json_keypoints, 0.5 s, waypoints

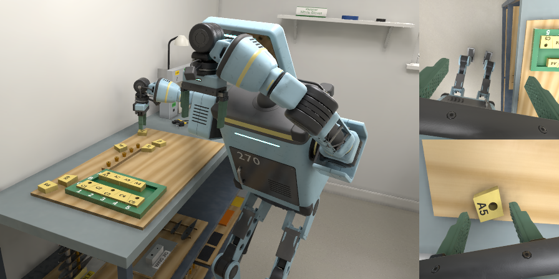R -29 -762 905, 1 1 -100, 84 55 1, 57. L 431 -35 1225, 1 0 -100, 0 -100 0, 110. Base. Camera 1132 492 1513, -76 -54 -37, -60 80 6
{"right": {"points": [-29.8, -763.4, 1025.1, -60.6, -783.5, 904.6, 3.6, -741.3, 905.6]}, "left": {"points": [429.8, -34.7, 1345.4, 430.5, -99.5, 1225.3, 430.6, 30.5, 1225.5]}, "base": [0.0, 0.0, 0.000]}

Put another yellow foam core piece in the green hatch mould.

{"right": {"points": [-28.8, -762.9, 999.9, -56.8, -780.9, 879.6, 0.8, -743.8, 880.2]}, "left": {"points": [430.0, -34.5, 1345.7, 430.0, -99.5, 1225.8, 430.1, 30.5, 1225.7]}, "base": [0.3, 0.0, 0.000]}
